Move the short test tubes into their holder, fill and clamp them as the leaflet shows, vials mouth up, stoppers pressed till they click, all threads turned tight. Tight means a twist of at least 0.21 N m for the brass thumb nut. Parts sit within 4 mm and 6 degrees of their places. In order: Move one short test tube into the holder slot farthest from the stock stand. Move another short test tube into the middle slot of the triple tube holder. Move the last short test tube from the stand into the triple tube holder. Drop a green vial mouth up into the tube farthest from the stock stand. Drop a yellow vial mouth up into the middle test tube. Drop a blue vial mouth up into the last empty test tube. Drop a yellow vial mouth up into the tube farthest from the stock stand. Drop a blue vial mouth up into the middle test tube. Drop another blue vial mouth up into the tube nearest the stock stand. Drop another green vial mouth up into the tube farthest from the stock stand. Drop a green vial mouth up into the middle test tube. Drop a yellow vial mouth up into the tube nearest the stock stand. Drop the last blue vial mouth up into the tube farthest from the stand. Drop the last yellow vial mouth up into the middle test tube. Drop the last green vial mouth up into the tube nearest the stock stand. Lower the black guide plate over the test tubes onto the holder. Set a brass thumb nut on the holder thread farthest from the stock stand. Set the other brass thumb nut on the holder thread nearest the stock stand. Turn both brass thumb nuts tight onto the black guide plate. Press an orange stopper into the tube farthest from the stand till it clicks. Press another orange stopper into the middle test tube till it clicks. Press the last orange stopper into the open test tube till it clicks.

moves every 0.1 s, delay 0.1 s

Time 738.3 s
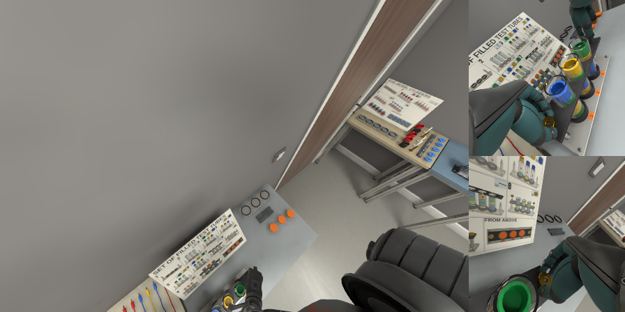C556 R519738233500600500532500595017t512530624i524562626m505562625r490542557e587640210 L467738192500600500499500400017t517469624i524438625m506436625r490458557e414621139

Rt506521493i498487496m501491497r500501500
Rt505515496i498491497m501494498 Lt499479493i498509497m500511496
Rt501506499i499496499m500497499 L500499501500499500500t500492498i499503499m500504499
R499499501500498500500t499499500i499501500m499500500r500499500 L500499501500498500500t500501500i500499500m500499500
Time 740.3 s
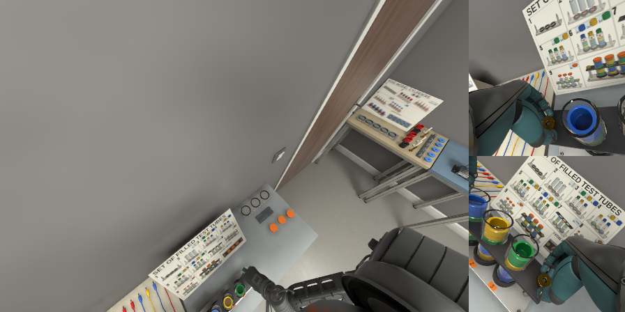C556 R519738233500600500421500561023t514525625i524564625m506563626r490540566e611639242 L467738193501600500594499465022t515472624i523435625m507435625r490460566e435635136

Rt502516496i499494498m499495497r500500497 Lt501480493i499509497m499510496r500500497
R500500500500503500500t502515496i499494498m499494497r500500497 L500500500500502500500t501481494r500500497
R499500500500521500500t503517495i499492498m499492497r500500497e492503479 L500499500500521500500
R499500500500543500500t503519494i499491497m500491496r500500497 L500499500500543500500t502480493r500499497
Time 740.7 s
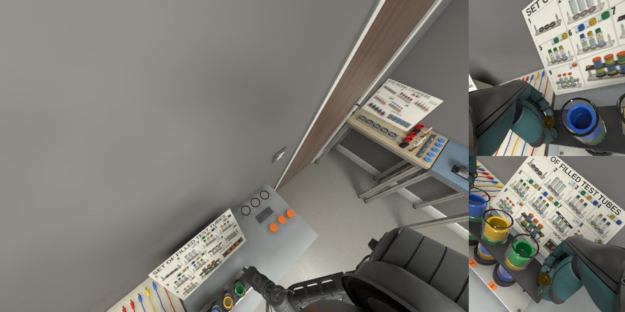C556 R519738233500600500422500562020t514528624i523563625m506563625r490540563e611639241 L467738193500600499593499464020t515470624i524436625m506435625r490459562e435635136

R498500500500554500500m500492497r500500497 L499499500500554500500t502479493i498510497m500512496r500499497e463477503
R499500500500557500500t503522493i499490497m500491496r500500497 L500499501500556500500t502476491i498511496m500513495
R498499500500557500500t504524492i498489497m500490496r500501497e455503453 L500499501500556499500t502473490i498513496r500499497
R498499500501555499500t505527490i498488496m500489495 L500499501500554499500
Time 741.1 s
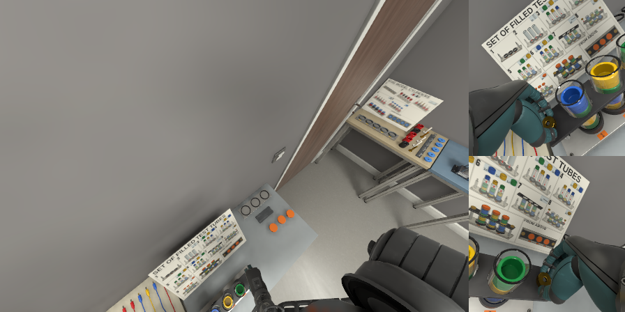C556 R519738233500600499481501598019t513529624i524563625m506562624r490540559e600640221 L467738192499600499547499412019t516470624i524436625m505437625r490458558e421627137

R499499500501536499500r500501498 L500499501501536499500t501476491i498511496m501511495r500499498
R499499500500515500500m499488495 L500499501501514499500t501473490i498512496m500512495
R499499501500503500500i498487496r500501499 Lm500512495r500499500
Rt504519494i498490497m499491496
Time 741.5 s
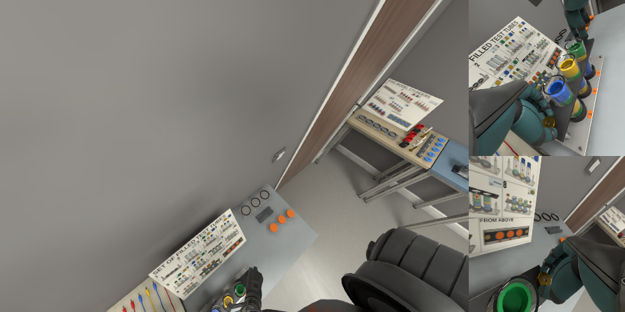C556 R519738233500600500534500594018t513530624i524563625m506563625r490542557e587640210 L467738192500600500495500400019t517470624i524436625m506437625r490457556e413621139

Rt503514496i499493498m500493497 Lt500478492i498510497m500510496
R499500501t501506499i499497499m500497499 Lt500492498i499504499m500504499
R499500501500498500500t500499500i500501500m500501500r500499500 L501499502500497500500t500501500i500499500m500499500r500501500
R499500501500491500500t500498500i500503500m500503500 L501499502500491500500t500503500i500497500m500497500
R499500501500483500500t500496500i500505500m500505500 L501500501500483500500t500504500i500495500m500495500e507506499
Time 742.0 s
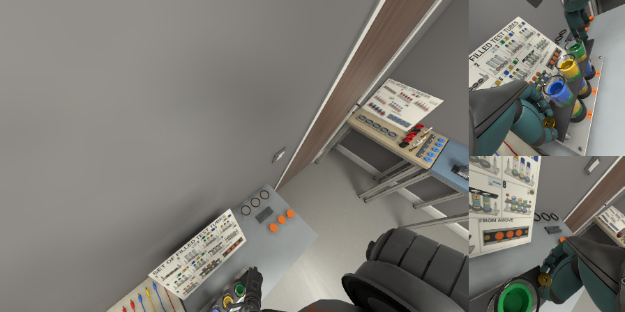C556 R519738233500600500533500594021t513528624i524564625m505563625r490542556e587640210 L467738192500600500497500400021t517472625i524435625m505436626r490457556e413621139

R500500501500470500500 L500500501500470500500
R501500500500458500500 L500500501500458500500i500499500
R503500499499452500500t501499500m500502500r500499504 L501501500500451500500e528521495
R501500500499451500500t502499500i500501500m501502500r500499505e537498548 L500501499500450500500t500501500m501499500r500501503
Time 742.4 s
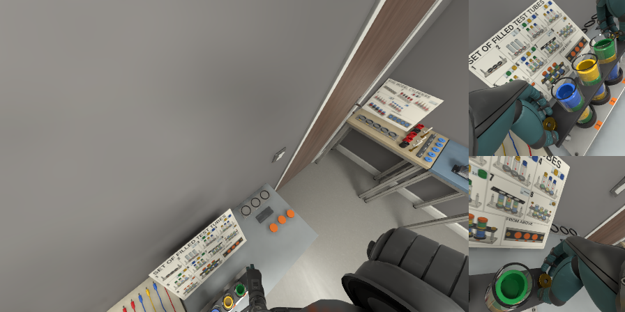C556 R519738233501600500492500600029t513524624i524569625m506568625r490541556e597640218 L467738193501600500537500407029t517476624i524431625m505431626r490458556e419625137

R500500501500450501500t502500500r500499506 L499500500499450501500t499501500i500499500r500501505
R501500500500452501500t502505500i500496500m501496500r500500507 L499500499499452501500t498495500i500503501m501506500r500502510
R502500500499469500500t501505500r500500505 L500501498499468501500m501506500
R500500500499488500500i500496500m500496500 Lt499495500i500505500m500506500
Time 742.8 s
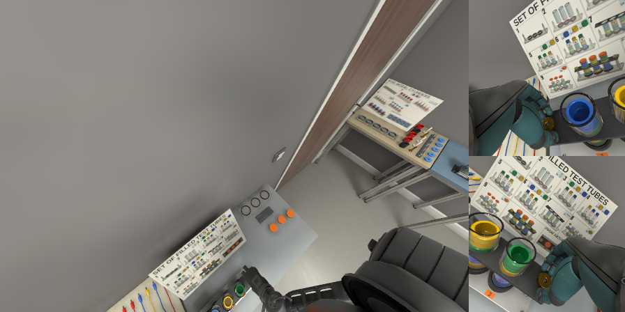C556 R519738233501600500428500570029t515525624i524568625m507569625r490540563e609639238 L467738193501600500589499455029t516475625i524432625m506432626r490459561e433634136

Rt500499500i500501500m500496500 L499500498t500495500i500507500m500501499
Rm500496500 L500500499500500500500t500500499i500507500
Rt501509498i499496499m499497499r500500499 Lt500496499i500503499m500505498
Rt502520495i499490498m499493497r500500497 Lt501485496i499506497m500511497r500500497
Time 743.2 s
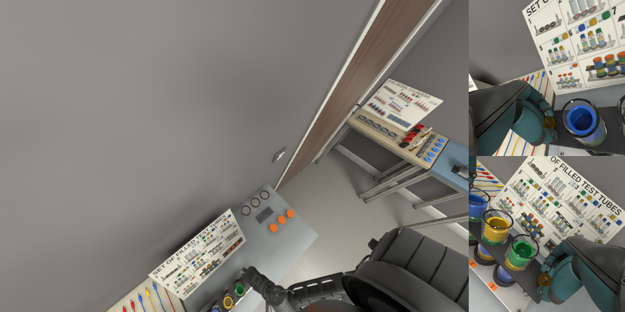C556 R519738233501600500421501562025t515526624i524567625m507564625r490540566e611639242 L467738193500600499594499465021t515472625i524437627m506434626r490460566e435635136

Rt502521494i499490498 Lt502478493i498509496m500512496
R500500500500502500500i499491498m500491496r500500497 L501500500500503500500t502478492i498510496
R499500501500521500500t501519494m500490496r500500497 L501500500500521500500t502478492m499512495r500500497e484492502
R499500501500543500500r500500497e480505455 L500499500500542500500
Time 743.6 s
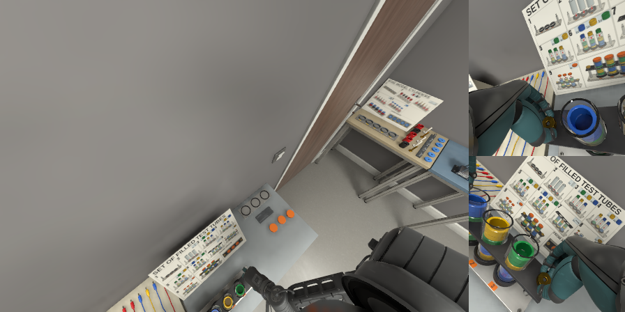C556 R519738233501600499422501562019t515529624i524563625m506564625r490540563e611639241 L467738193500600499593499464018t516470624i524438625m507436626r490460564e435635136

R499500500500554500500m500491497r500500497 L500499500500554500500t502477492i498512496m499514494r500500497
R499500501501556500500t503522493i498491497m500490496r500501497 L500499501500557500500t501474490i498514495m499515493r500499497
R500500501501557499500t504525491i498490496m499488495 L500499501500557499500e465475507
R500500501500555499500t506527490i498488496m499487494r500501498 L500499501500554499500t499473489m500514494r500499497
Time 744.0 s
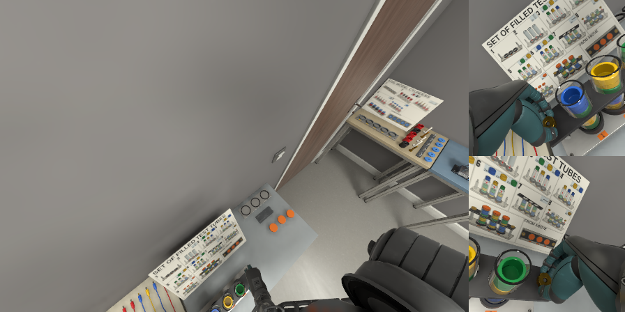C556 R519738233500600499481501598019t513529624i524562625m507564625r490540559e600640221 L467738193499600499547499412018t518470624i524438625m506437625r490460560e421627137

R500500500500537499500r500501498 L501499501500536499500m500513495
Rt509527490 Lt495473489m500511495r500499498
Rm500486494r500501499 L502499500t492474490
hold
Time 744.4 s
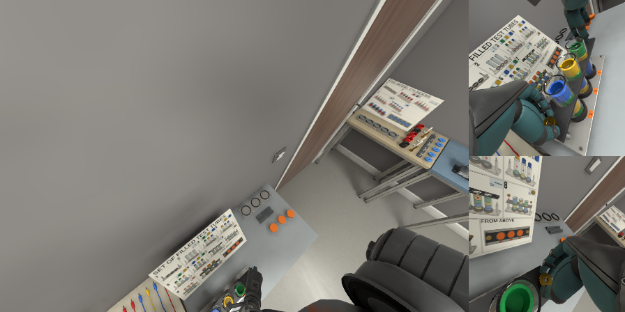C556 R518738233500600499534501594018t510530623i524562625m506564625r490542557e586640209 L466738193499600499496499400016t522469624i524437625m505439625r490458557e413621139

Rt509521493i498491497m499488495 Lt496479493i498511496m500509496r500499499
Rt503508498i499496499m499495498 Lt497492498i499504499m500503499r500499500
R501500500500499500500t500499500i500501500m500501500 L501499501500499500500t500501500i500499500m500499500r500501500
R501500500500492500500t500497500i500503500m500503500 L501499501500492500500t500503500i500497500m500497500r500501501
R501500500500484500500t500496500i500505500m500505500 L501500500501483500500t500504500i500495500m500495500
